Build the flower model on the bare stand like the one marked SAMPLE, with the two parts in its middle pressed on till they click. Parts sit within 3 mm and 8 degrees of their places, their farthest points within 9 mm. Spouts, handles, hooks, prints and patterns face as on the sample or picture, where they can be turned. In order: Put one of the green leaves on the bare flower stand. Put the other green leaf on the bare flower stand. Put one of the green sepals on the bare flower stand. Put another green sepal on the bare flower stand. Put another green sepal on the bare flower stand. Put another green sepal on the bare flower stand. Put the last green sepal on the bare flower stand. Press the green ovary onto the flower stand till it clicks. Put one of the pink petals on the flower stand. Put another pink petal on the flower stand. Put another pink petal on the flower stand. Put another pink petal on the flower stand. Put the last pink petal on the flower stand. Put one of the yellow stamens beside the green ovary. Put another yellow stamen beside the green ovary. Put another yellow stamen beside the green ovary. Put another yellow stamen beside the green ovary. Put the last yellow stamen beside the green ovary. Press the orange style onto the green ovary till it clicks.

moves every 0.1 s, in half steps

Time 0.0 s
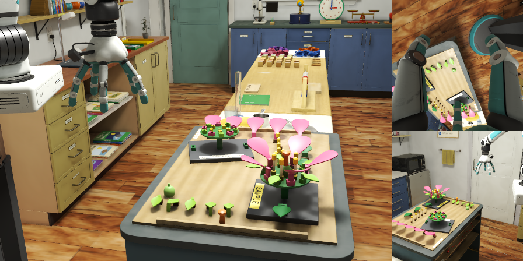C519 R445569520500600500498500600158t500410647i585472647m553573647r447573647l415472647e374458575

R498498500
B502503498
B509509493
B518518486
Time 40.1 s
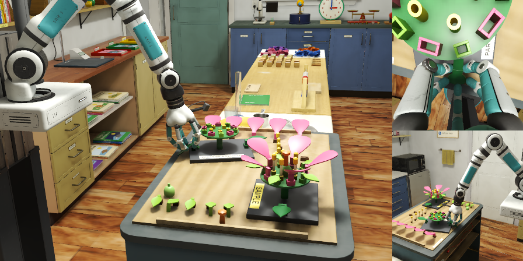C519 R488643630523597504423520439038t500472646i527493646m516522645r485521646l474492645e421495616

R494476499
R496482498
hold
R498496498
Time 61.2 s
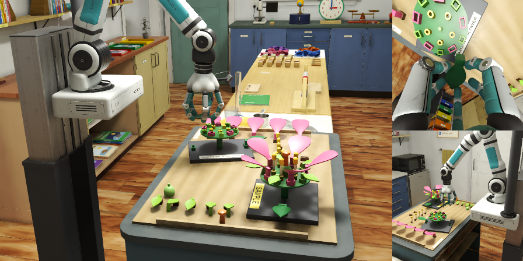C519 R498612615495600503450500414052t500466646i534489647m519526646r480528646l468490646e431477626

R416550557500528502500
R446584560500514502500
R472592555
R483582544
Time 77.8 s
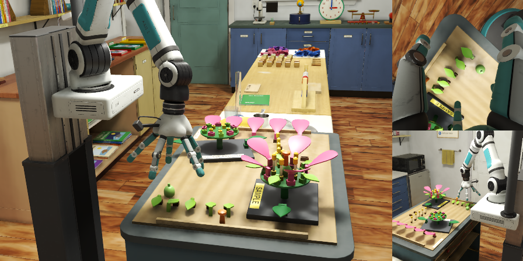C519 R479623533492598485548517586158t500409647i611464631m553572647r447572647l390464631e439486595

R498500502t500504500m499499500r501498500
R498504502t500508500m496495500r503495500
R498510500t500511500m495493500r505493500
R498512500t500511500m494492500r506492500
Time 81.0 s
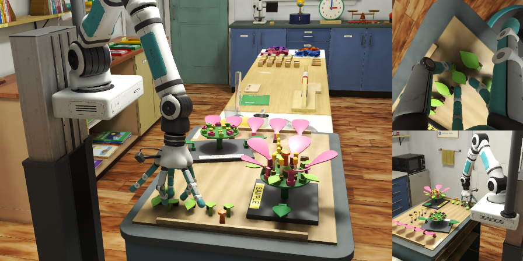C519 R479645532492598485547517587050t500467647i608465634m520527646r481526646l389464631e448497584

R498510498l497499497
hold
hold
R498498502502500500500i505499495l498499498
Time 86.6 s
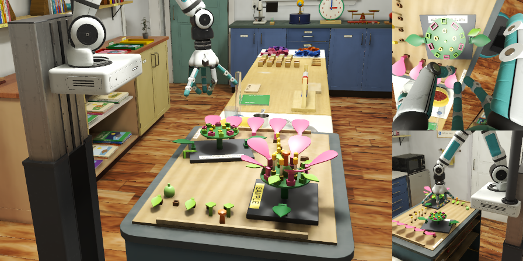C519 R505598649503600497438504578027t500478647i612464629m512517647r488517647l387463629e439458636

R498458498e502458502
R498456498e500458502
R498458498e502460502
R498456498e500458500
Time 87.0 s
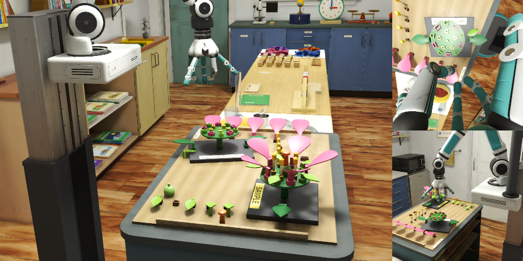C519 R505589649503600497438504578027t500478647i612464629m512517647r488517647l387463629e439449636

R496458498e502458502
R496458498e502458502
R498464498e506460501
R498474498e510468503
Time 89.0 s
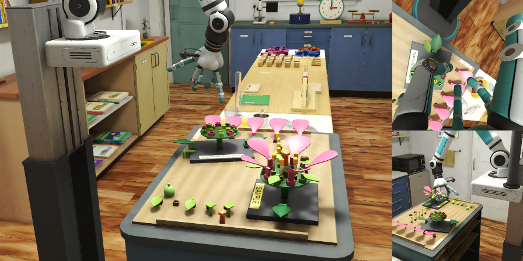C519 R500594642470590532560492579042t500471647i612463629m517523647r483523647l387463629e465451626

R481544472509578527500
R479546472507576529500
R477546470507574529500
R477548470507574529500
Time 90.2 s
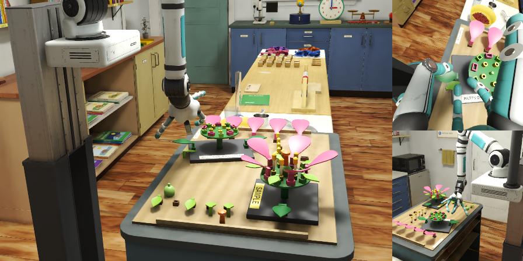C519 R489623627514570570563548439042t500471647i612463629m517523647r483523647l387463629e474477587

R483532488505574524500
R485530490505574524500
R485528490505574524500
R487524491505574524500
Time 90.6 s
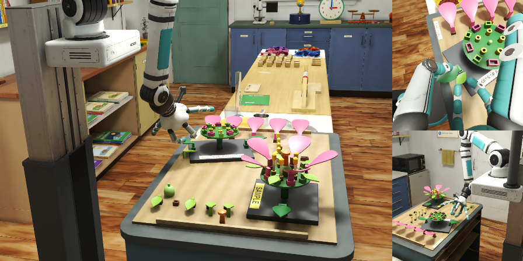C519 R487630625537573558512558420042t500471647i612463629m517523647r483523647l387463629e473484580

R487522495507574525500
R490522497509576525500
R491520495509576525500
R492518497513572525500
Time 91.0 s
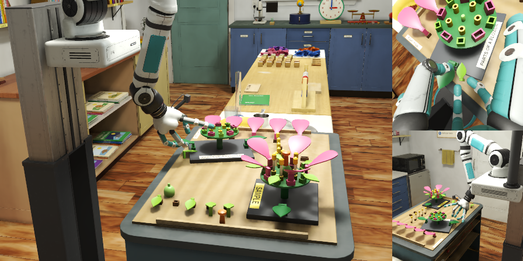C519 R485635623549578538457560433042t500471647i612463629m517523647r483523647l387463629e478489583

R492516497514566523500
R494512499512552517500
R494506499509534511500
R496502498505518506500
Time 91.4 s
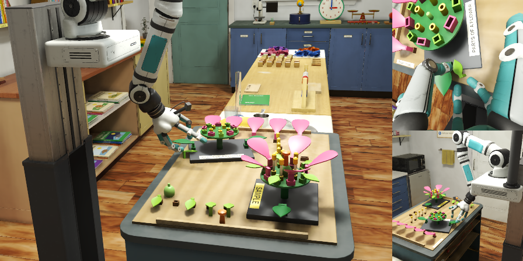C519 R484638622551582526428557461042t500471647i612463629m517523647r483523647l387463629e482491589

hold
hold
R502506504500498500500
R507514505
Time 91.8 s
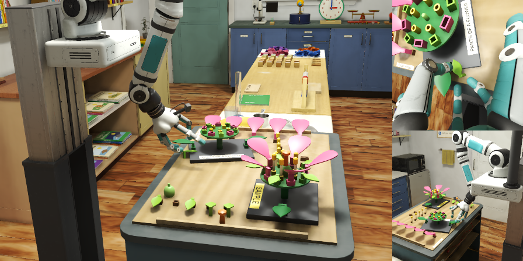C519 R484639622551582525426557464042t500471647i612463629m517523647r483523647l387463629e483492590

R509520507500498500500
R511520507
R511518505
R508516503
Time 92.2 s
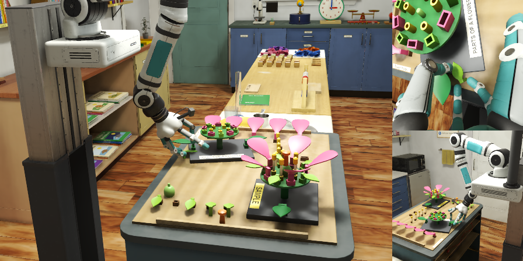C519 R487643624551583525426556463042t500471647i612463629m517523647r483523647l387463629e486496593

R504510502
hold
R498498500
hold
Rt500502500m499499500r501498500
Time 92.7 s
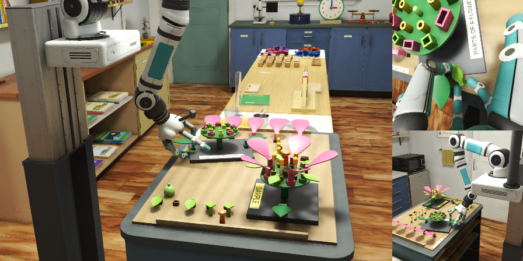C519 R488645624551583525426556463042t500471647i612463629m517523647r483523647l387463629e487497594

Rt500505500m497496500r503495500
R496498498t500508500m495493500r505493500
Rt500510500m493491500r503495500
Rt500505500m497496500r504495500
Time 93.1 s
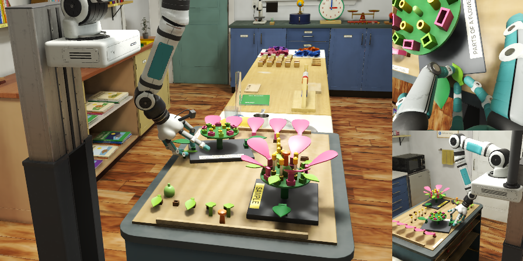C519 R487645624551583525426556463026t500480647i612463629m512517647r487518647l387463629e487497594

R496500498t500505500m497496500r503496500
Rt500502498i499500501m498498498r503497498l502501502
Ri496502504l505501504
Rt500503499i494502505m497497498r503497498l506502505
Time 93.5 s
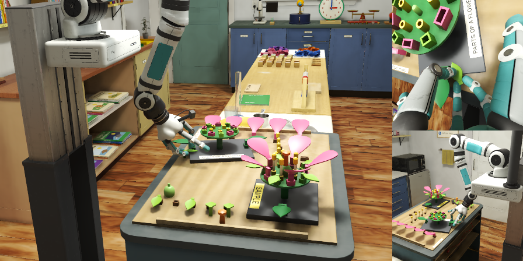C519 R487645624551583525426556463020t500483645i610464631m512514646r488514646l390464631e487498593

Ri494502505l506502505
Rt500502500i494502505
R498496498i495502504l504501503
R497492494i496501503l504501503
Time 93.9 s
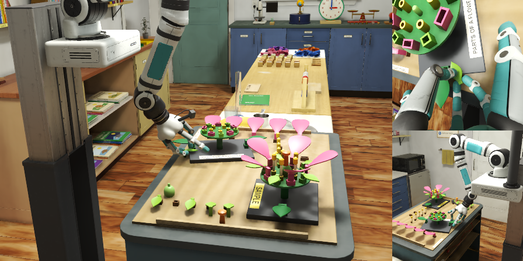C519 R487645624551583525426556463017t500485645i604467637m512513646r489513646l395466635e487497593

R497486490l504501503
R499482488
R501478488
R503476488
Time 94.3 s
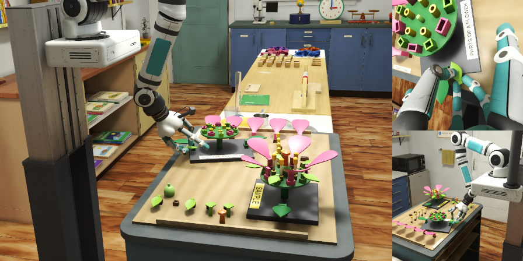C519 R487641621551583525426556463017t500485645i602467638m512513646r489513646l398467638e484493591

R503484492
R500494496
hold
hold
R504492496502484498500
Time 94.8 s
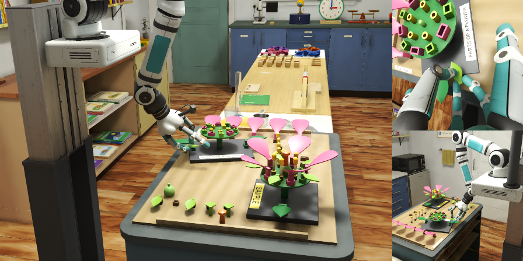C519 R488639621551583525426556463017t500485645i602467638m512513646r489513646l398467638e483491590

R509484493502466498500
R511476489502450498500
R511470491500440496500
R509470493500436496500
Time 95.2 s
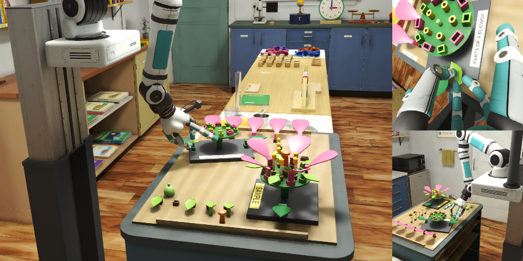C519 R490635620541581541444558441017t500485645i602467638m512513646r489513646l398467638e477483585

R506470499500434496500
R504470504498434496500
R505472506498434498500
R505474508498432498500
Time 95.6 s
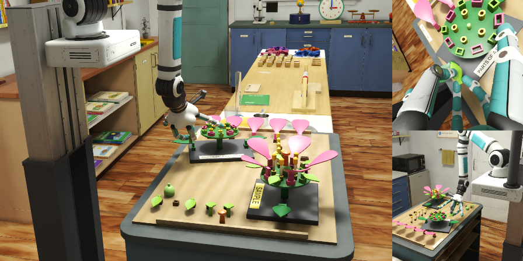C519 R491629620519581555480558421017t500485645i602467638m512513646r489513646l398467638e474476589

R503476508500430498500
R505476510500428498500
R505478512500428498500
R507480513502428500500
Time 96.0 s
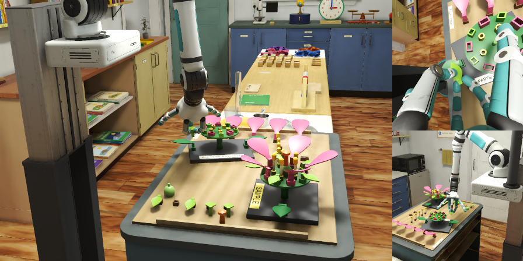C519 R492624622490582557524557422017t500485645i602467638m512513646r489513646l398467638e477474597

R507482513502428502500
R509484511500428502500
R511484511500428502500
R511486513500428504500
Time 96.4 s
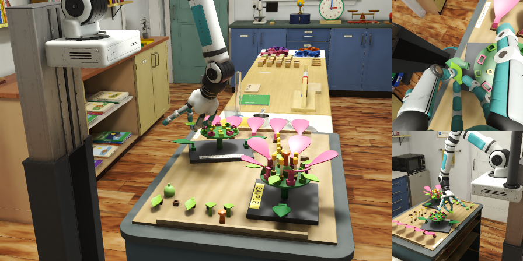C519 R494620624461581544560558445017t500485645i602467638m512513646r489513646l398467638e482475607

R511488513498428504500
R513490513498428504500
R515492512498428504500
R515492512496428504500
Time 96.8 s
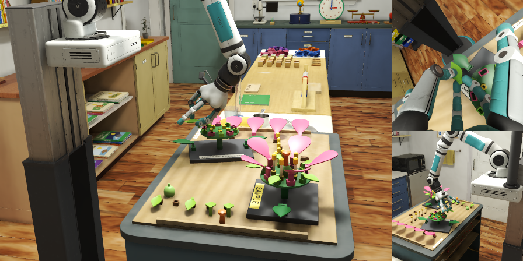C519 R497619627442580516578560484017t500485645i602467638m512513646r489513646l398467638e487478621

R515492510494428505500
R515494510492430505500
R513496511492434503500
R509504507496454502500
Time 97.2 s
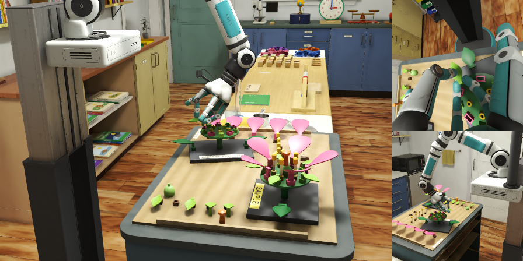C519 R501617628440578480575563522017t500485645i602467638m512513646r489513646l398467638e488480636

R502516502498478500500
R498518496
hold
hold
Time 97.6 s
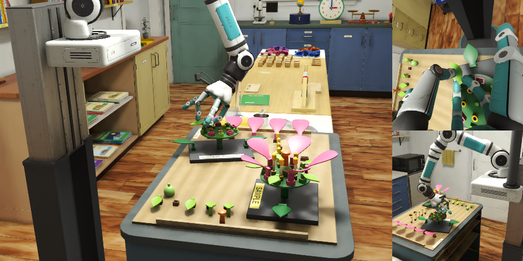C519 R501620628442577474572564528017t500485645i602467638m512513646r489513646l398467638e489483639

R498498500
hold
R498500500498500500500
R498504500496500498500
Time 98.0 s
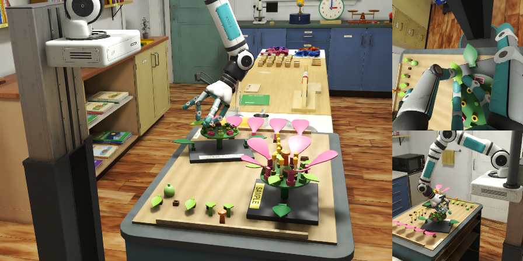C519 R502620628442577473572564528017t500485645i602467638m512513646r489513646l398467638e489483639

R498504500
R498504498
R498504498
R498504498
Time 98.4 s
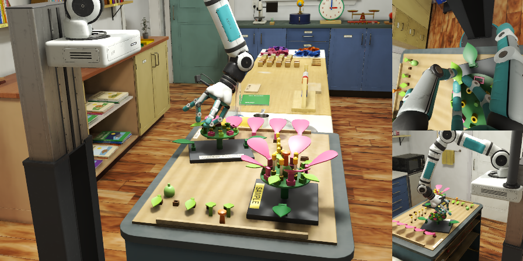C519 R502622629443577472572564527017t500485645i602467638m512513646r489513646l398467638e489484639

R498504498
R498504498
R496502498
hold
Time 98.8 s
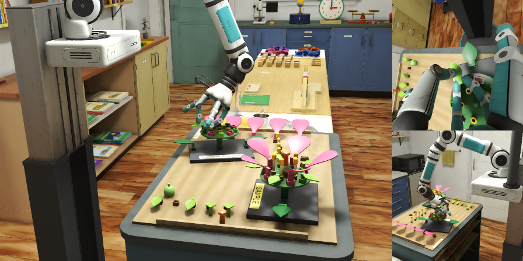C519 R502623629443577472572564527016t500485645i602467638m511512646r489512646l398467638e490485640

hold
hold
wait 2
R498500496
hold
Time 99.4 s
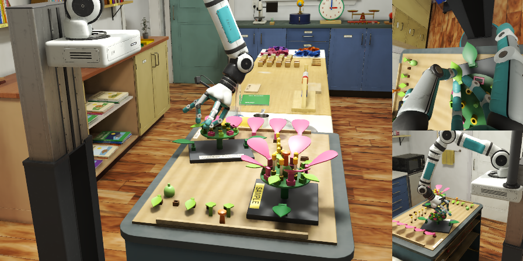C519 R502623628443577472572564527016t500485645i602467638m511512646r489512646l398467638e490485639

hold
hold
R496502498
R496504498
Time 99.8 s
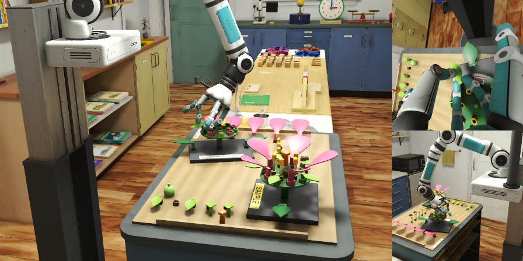C519 R502623628443577472572564527016t500485645i602467638m512512646r489512646l398467638e490485639

R498506498
R498506498
R498506498
R498504498
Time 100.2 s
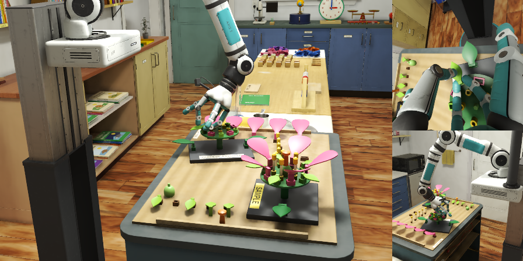C519 R501625628443577472572564527016t500485645i602467638m512512646r489512646l398467638e490486639

hold
hold
hold
Rt500497500i502499498m499503500r501503500l497499498
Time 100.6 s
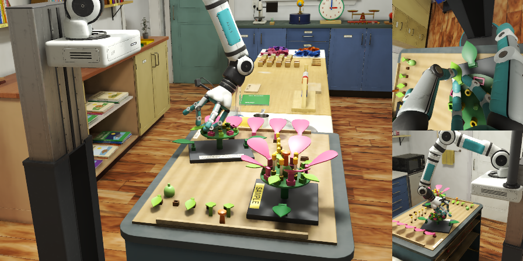C519 R502625628443577472572564527016t500485645i602467638m512511645r489512646l398467638e490486639

Rt500491502i507498495m502508501r497507501l492498494
Rt500488502i510497492m505511501r495510501l490497492
Rt500490501m505511502r495510501l491497493
R498500498i504499496m505512502r496508501
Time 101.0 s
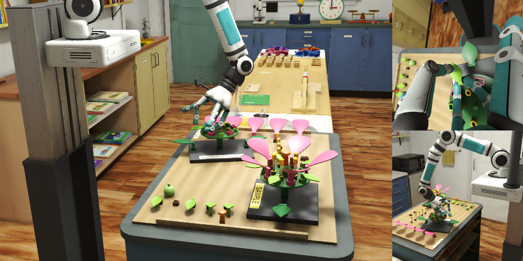C519 R501625628443577472572564527031t500473647i611464631m514516644r486518645l388464630e490486639

Rm505512503r496508502
Ri503499497m505512503r496508502
R498502498m506513504r496509502
R496502498m506513504
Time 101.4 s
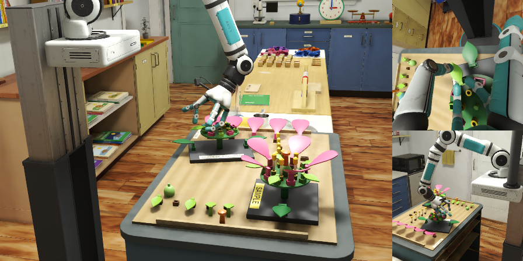C519 R501624628443577473572563527035t500472646i611464631m515518644r484520645l389464630e490486639

R496500498m506514505r496509503
R494500497m506514505
R494500497m506514505r496508503
Rm506513504
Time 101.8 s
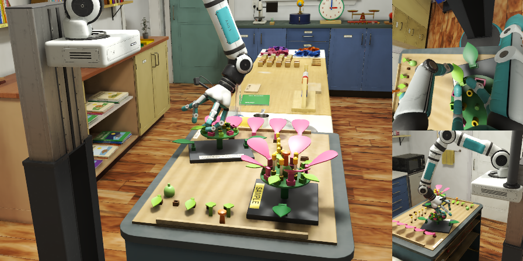C519 R501624628443577473573563527040t500472646i612464630m515523646r484524646l389464631e490485639

Rm506512504r496506503
hold
Rm507511504r497505503
R498502500
R506492503r496504502
R512480503
